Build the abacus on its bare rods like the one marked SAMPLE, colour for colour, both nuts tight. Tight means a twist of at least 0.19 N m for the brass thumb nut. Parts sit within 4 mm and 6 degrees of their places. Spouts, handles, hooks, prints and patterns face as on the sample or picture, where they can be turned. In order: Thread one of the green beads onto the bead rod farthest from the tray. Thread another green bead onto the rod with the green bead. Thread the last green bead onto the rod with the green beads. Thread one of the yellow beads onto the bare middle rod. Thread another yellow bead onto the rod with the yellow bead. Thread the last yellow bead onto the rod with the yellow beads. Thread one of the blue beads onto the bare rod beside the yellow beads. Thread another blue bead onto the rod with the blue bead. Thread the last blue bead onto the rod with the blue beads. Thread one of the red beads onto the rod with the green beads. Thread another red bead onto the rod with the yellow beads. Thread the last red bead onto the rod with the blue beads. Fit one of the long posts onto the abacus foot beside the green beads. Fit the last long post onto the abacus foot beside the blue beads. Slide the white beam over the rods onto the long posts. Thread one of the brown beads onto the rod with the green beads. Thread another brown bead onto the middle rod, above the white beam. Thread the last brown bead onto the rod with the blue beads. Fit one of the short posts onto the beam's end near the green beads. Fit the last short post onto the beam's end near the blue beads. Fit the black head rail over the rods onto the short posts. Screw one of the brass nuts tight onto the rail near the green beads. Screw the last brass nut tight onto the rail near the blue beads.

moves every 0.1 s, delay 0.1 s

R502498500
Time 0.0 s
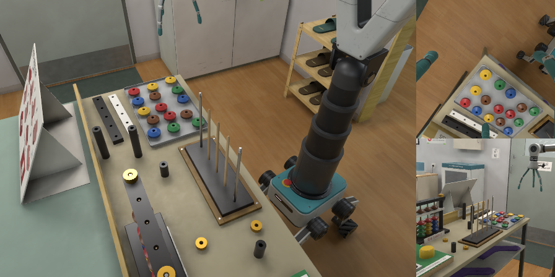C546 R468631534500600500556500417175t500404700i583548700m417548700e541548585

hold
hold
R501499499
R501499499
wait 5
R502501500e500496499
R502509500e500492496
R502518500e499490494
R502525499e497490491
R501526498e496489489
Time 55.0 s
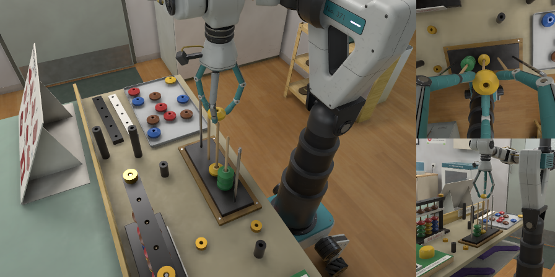C546 R507628397500600500519500598040t500474699i523513699m478513699e465572473

hold
hold
R502499499
R502502499501500500500
R503507499502500499500
R503511499
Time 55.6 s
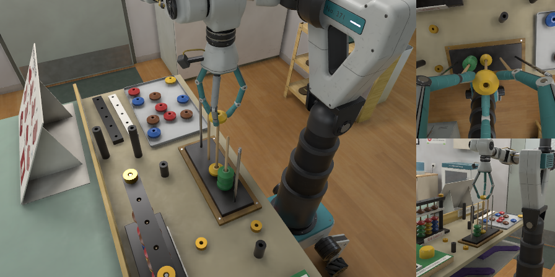C546 R507629397500600500519500598040t500474699i523513699m478513699e465573472

R502513499502500499500
R502517499t500512497i482490494m519491494
R501523500
R502534500
R501545500
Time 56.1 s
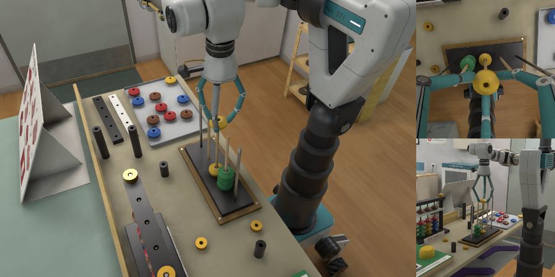C546 R507636397501600502519498598040t500474699i523513699m478513699e465578472

R502555499e504528508
R502560499e504528510
R502560499e505529509
R502555500
R502546500i481490494m518489493
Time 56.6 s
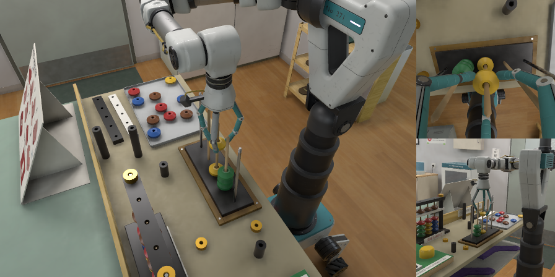C546 R508658397501600502519498598040t500474699i523513699m478514699e466589474

R501535500
R501522499
R502512500
hold
hold
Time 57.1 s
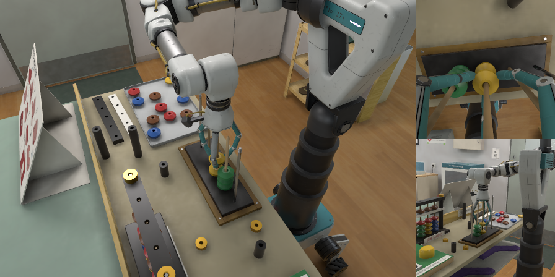C546 R507670397501600502519498598040t500474699i523513699m478513699e468594475

hold
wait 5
R502498500t500506499i490495498m509495498
R502496500t500501500i500500501m500500501
R501495500t500499500i501500500m499500500
R501493500t500499499i501501499m499500499
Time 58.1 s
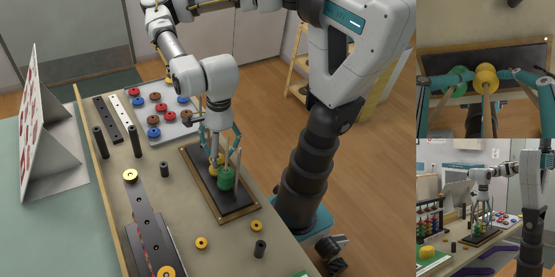C546 R508669397501600502519498598043t500472699i525514700m477514700e468594475

R501483500t500498500i501501499m498501499
R501469499t500498500i502502500m498501500
R501452499t500492500i506504500m492504500
R501439499t500492500i507504500m492504500
R501431500
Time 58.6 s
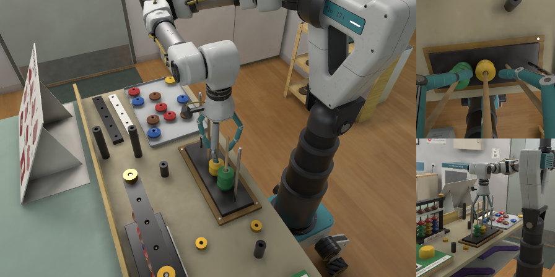C546 R507657397501600502519498598059t500464699i531518699m470518699e466588474

R501427502i502501500e495460501
R499427507500498500500
R497430514500496500500
R491444530500493500500
R485459545501489500500e512472560
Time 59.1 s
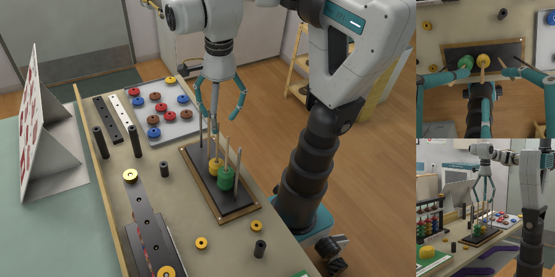C546 R506629401501600501516499599062t500463699i533519699m468519699e465573477

R480476558501487500500e521479578
R478486565500485500500
R477494567500484500500
R477499568500484500500
R477505567501484500500
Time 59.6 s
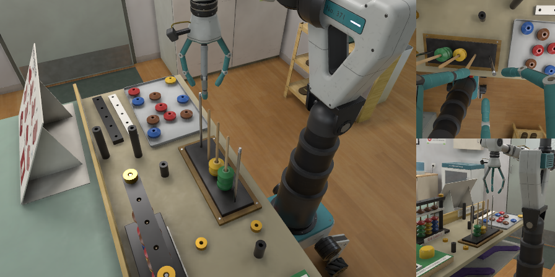C546 R497623426501600501496499600062t500463699i533519699m468519699e476569509

R478511566501484500500
R478517565501483500500
R478522564500483500500
R479527563500483500500
R479530562500484501500
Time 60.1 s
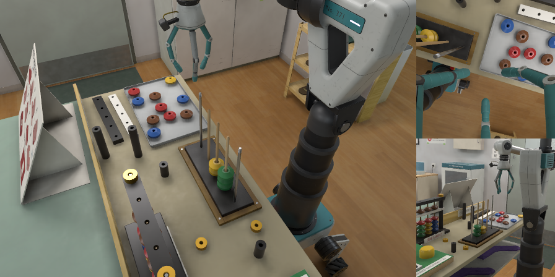C546 R487630452501600500474500597062t500463699i533519699m468519699e500572537

R479532561500484501500
R479533560500484501500
R479533560500483501500
R479533560500483501500
R479533560501483501500e547492519
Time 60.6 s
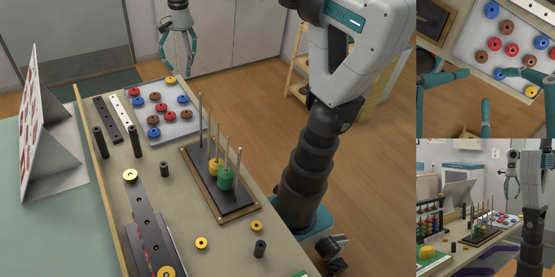C546 R478644476501600500453500588062t500463699i533519699m468519699e523569552

R479533560501484501500e538494513
R479534560500484501500e533495510
R479533560500484500500e527495508
R480534560500484501500
R480535559500484501500
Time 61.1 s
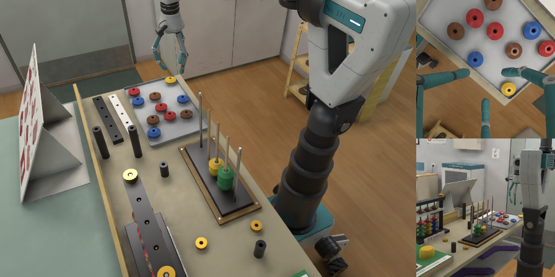C546 R469658500501600500435501576062t500463699i533519699m468519699e536567556

R481537555500485501500
R484539549501487501500
R488538537501490501500
R492534524501493501500
R496523512
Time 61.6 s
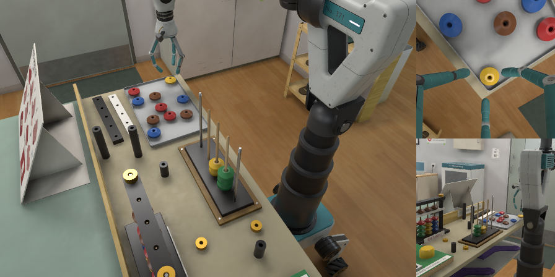C546 R463673518500600500423500564062t500463699i533519699m468519699e536566556

hold
R501503501
hold
hold
hold
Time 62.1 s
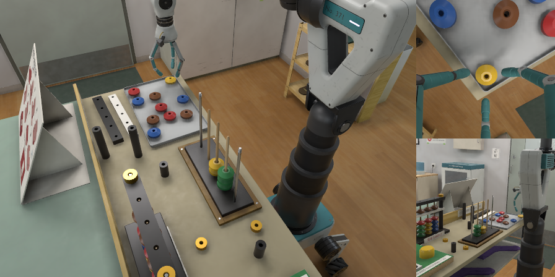C546 R462676520500600501422500563062t500463699i533519699m468519699e535566556

R500511499t500504500i496498500m504498500
R500522499499500500500
R500528499t500504500i496498500
R501525499t500504500i496497500m504498500
R501516499t500504500i496497500
Rt500504500i496497500m503498500
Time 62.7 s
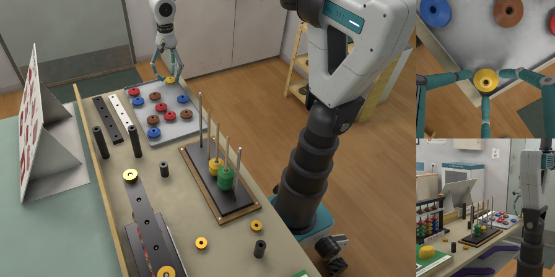C546 R462685520500600500422500563050t500469699i527515699m473516699e532568554

Rt500504500i496498500m503498500
Rt500504500i496498500m503498500
Rt500504500i496498500m503498500
Rt500501500i497498499m502499500
Rt500506498i491494497m509495498
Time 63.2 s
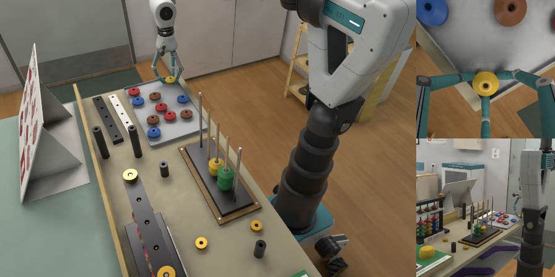C546 R462686520500600500422500563042t500473699i523514700m476514699e531568554

Rt500511497i485490495m515491496
R502492497t500513496i483490494m517490494
R504479494500501500500e509501503
R507465484501504500500m516491495
R512453472501507500500
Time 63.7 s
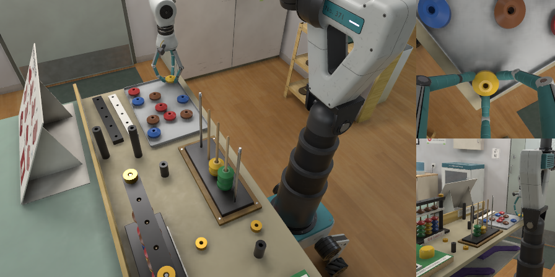C546 R462681518500600500423500564039t500474698i522513699m477513699e533568555

R516450459501510500500t500512497
R519451449500511500500
R522455444500513500500
R523458442500514499500
R523460440500514499500
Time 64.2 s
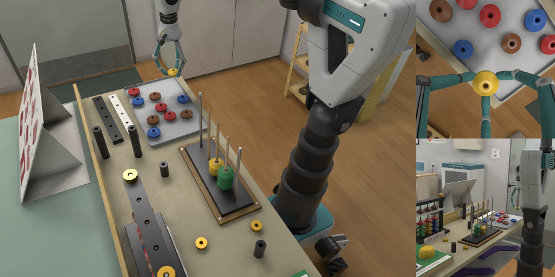C546 R469663499499600500434499575039t500474698i522513699m477513699e534567555

R523460439500514499500
R524461439500514500500
R524461440500515500500
R524461440500515500500
R523461440499515500500
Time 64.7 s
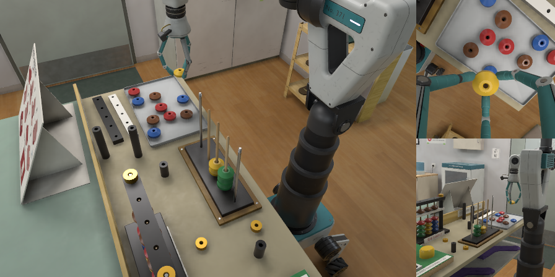C546 R478648476500600501450499586039t500474698i522513699m477513699e523569551

R523460439499514500500
R524460439499514499500
R524461439500514499500e442505463
R524461439500515499500e440500455
R524462439500515500500e440495447
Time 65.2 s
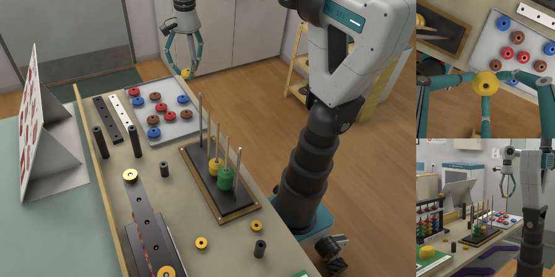C546 R487633451500600500467500595039t500474698i522513699m477513699e500572537

R525464438500515500500e441493440
R525469436500515500500e444490435
R526476434500515500500
R527485432500515500500
R528495431500515500500
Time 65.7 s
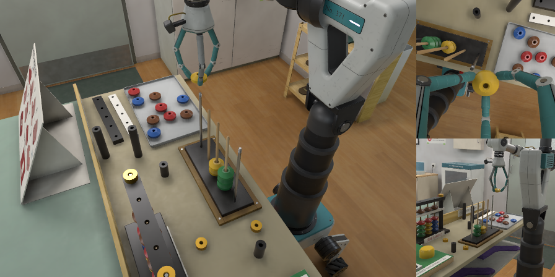C546 R496622426500600500487500599039t500474698i522513699m477513699e476569509

R527503431500515500500
R527510432500514500500
R524515440499513500500e483501432
R520519453499510500500m516490495
R513517470
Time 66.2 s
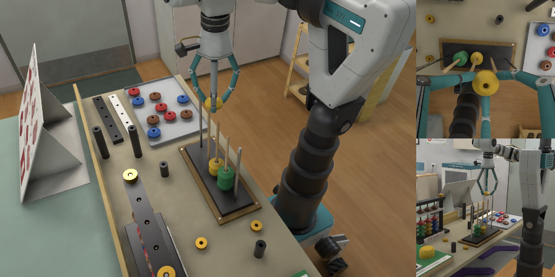C546 R506626401500600501506499600039t500474698i522513699m477513699e465568477

R508511484499503500500
hold
hold
hold
hold
R501504500500500500500
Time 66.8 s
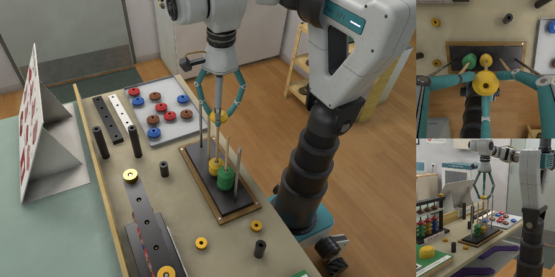C546 R507629397500600500508500600039t500474698i522513699m477513699e465569473

R500510500
R500514500501500500500
R501515500
R502520499
R502527499
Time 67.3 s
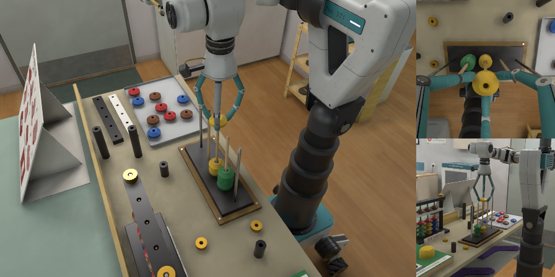C546 R507634397500600501509499600039t500474698i522513699m477513699e465572473

R501540499
R501550499
R501558499
R501560499
R502557500e504528509
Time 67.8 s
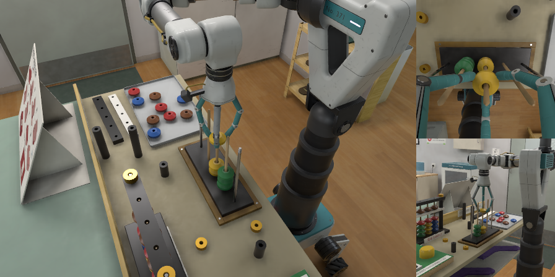C546 R507653397500600501509499600039t500475698i522513699m477514699e466583474

R502550500
R502539500
R502528499
R501516499
hold
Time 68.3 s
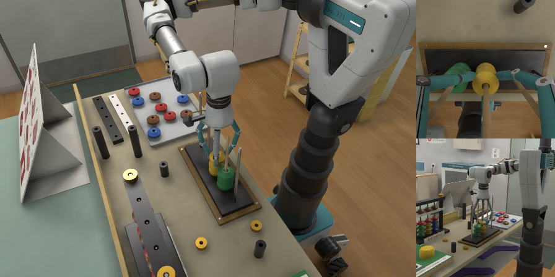C546 R507669397500600501508499600039t500474698i522513699m477513699e467591475

hold
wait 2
R502498500t500506499i492495498m509495498
R502497500t500499500i500500501m500500501
R501495499i501500500m499500500
R501493499t500499500i501501500m499500500
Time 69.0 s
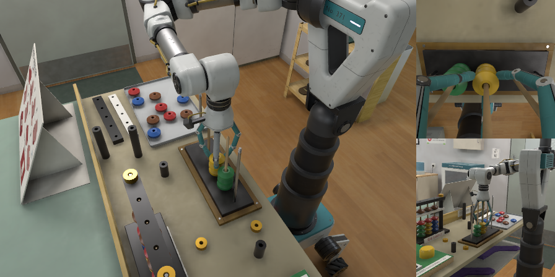C546 R507669397500600501508499600043t500473699i524514700m476514700e467591475

R501483499t500498500i501501499m498501499
R501470500t500497500i502501500
R501453500t500491500i508504500m493504500
R501441500
R501432500t500495501
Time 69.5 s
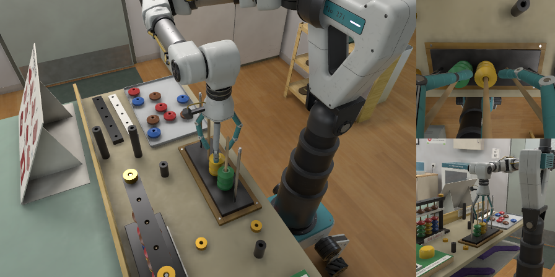C546 R507657397500600501509499600058t500464699i531518699m469518699e466585475

R500429501t500498501i502501500m498501500e497462502
R495429505e499461509
R488433511e502463518
R477444521
R465458531
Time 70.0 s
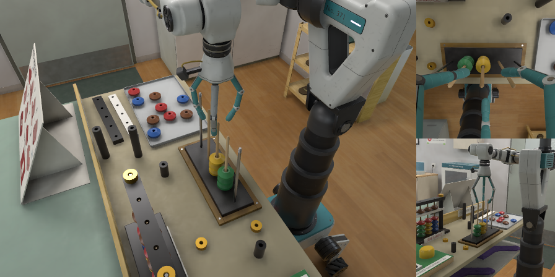C546 R503630400500600501509499600062t500462700i532519699m468519699e466570478

R456473539
R451485543
R449497544500500500500
R450509543
R454524540
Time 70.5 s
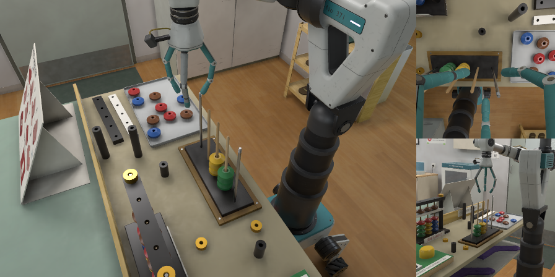C546 R484625416501600500509500600062t500462700i532519699m468519699e472570502

R459537536
R464548531
R467553529500500501500e522515535
R469556527
R470557527
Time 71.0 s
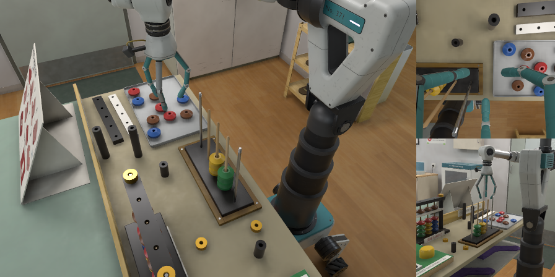C546 R469643429501600500508500600062t500462700i532519699m468519699e481576516

R471557526
R472557525
R474557522
R478556519
R484550515
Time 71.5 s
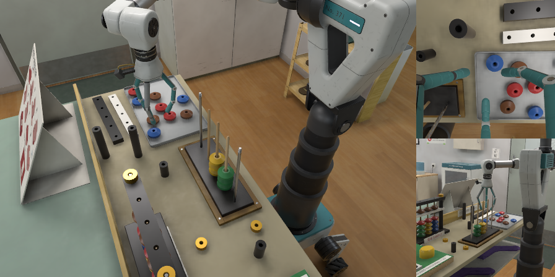C546 R457666439501600500508500600062t500462700i532519699m468519699e485582522

R490540510
R495525505
hold
hold
hold
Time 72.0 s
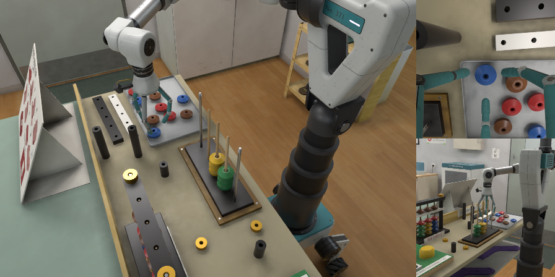C546 R454677441500600500508500600062t500462700i532519699m468519699e486586522

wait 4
R501498499
hold
hold
R501511499t500505500i496498500m504497500
R502522499
R502528500t500505500i496498500m504498500
R502525500t500505500i496497500m504498500e499504498
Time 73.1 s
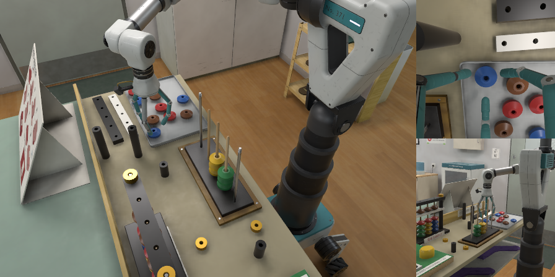C546 R454680441500600500509500600054t500467700i529517699m471516699e486587521

R501516499t500505500i496497500m504498500e500502500
Rt500505500i496498500m504498500
Rt500505500i496498500m504498500
Rt500505500i496498500m504498500
Rt500503499i497498499m503498499
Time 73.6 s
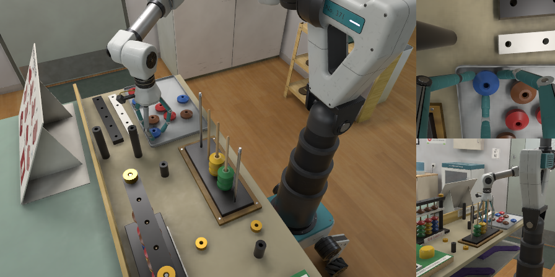C546 R454686441500600500508500600042t500474700i524514700m476514700e485588520

Rt500507497i490494497m510494497
Rt500512496i484490495m516490495
Rt500514496i482490494m518489494
R503491499
R504478499
R509460495500501501500
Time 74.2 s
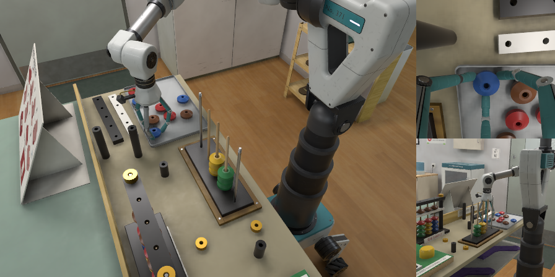C546 R455685441500600500508500600039t500475699i523514699m477514699e485587521

R515445491
R523436486500502500500
R528433482500502500500
R532433480500502500500
R534434478500502500500
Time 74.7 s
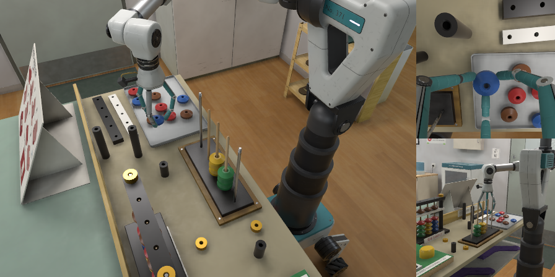C546 R461664437499600499511501599039t500475699i523514699m477513699e485581522

R535434478500503499500e490481489
R535434477
R536435477501503499500
R537436476
R540440474501503500500
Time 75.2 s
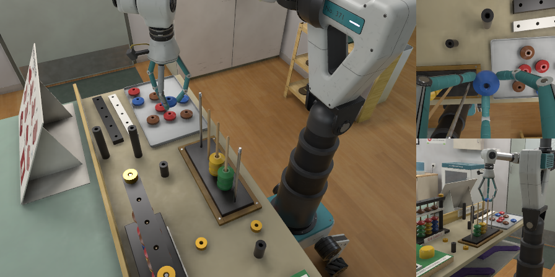C546 R475638428500600499514501599039t500475699i523514699m477513699e479574515

R545448470
R551464466500503500500
R556486463e479488453
R552506466500503499500
R541519473
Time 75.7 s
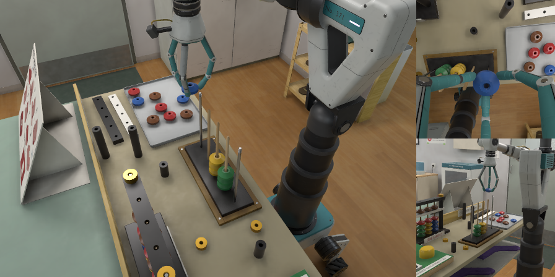C546 R493623416499600500517500598039t500475699i523514699m477513699e471568496

R527520483
R514514492t500512497i483489494m518491494
hold
hold
hold
